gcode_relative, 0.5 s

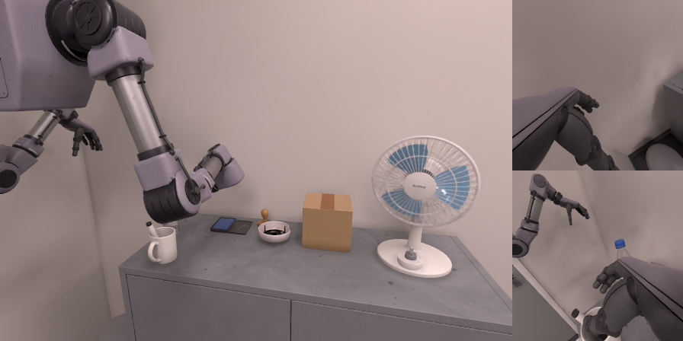R 297 -149 183, -59 57 -57, 70 71 -1, 48, tips 15 15 124, 23 78 126, 5 79 125, -11 40 66, -27 38 59. L 451 300 317, 0 0 -100, -100 0 0, 96, tips 15 12 123, 26 -105 124, 5 -106 125, -16 -106 122, -40 -102 103. Base. Camera -471 -644 516, 93 25 -25, 26 -97 -2

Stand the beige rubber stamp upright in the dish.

T1 G91 G1 X12.5 Y-10.9 Z-2.4 A-2.3 B-1.1 C-2.0 S49.5
